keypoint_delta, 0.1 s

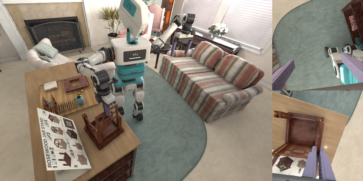R -136 609 467, 0 100 0, 69 0 -72, 7. L 378 450 968, 0 100 0, -93 0 -37, 128. Base. Camera 1716, 4 67 74, 100 -6 0

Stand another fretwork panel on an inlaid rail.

R499509501505500495496500505 L500500501 B500500500
